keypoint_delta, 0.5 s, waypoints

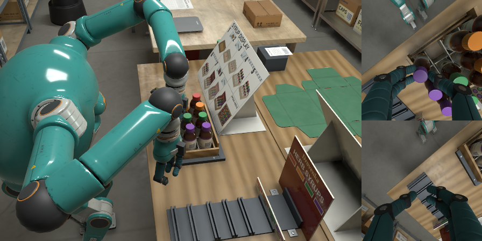R -23 654 516, 1 100 0, 45 -1 89, 18, tips 0 -19 146, 12 18 147, -12 16 146. L -11 723 763, -2 100 -4, 48 4 88, 23, tips 0 20 144, 12 -19 146, -12 -20 146. Base. Camera 856, 1 67 74, 100 -1 0

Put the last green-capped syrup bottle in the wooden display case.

R597477524502501517511500486t500503500i500497500m500499500 L504466536504500508494499490t500505500i500494500m500495500 B500500500
